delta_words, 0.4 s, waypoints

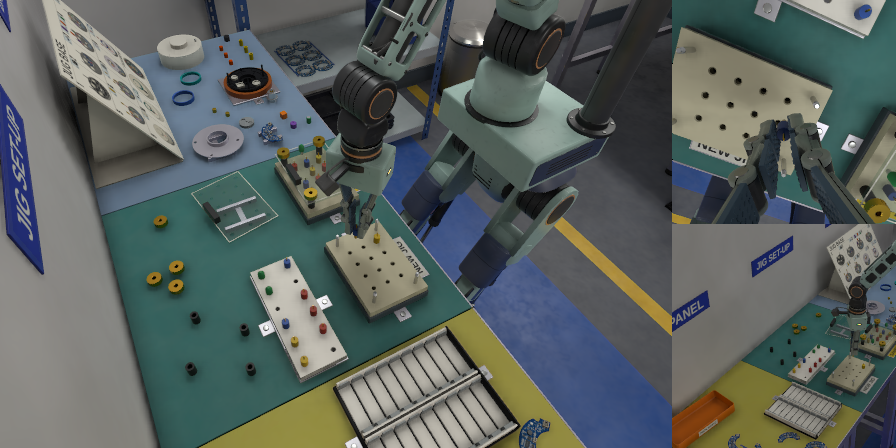R 39 647 539, 0 100 0, -91 0 42, 11. Base. Camera 756, 0 77 64, 100 0 0

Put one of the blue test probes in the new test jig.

R right 15 down 22 away 9 tipaway 0 close 11 B500500500
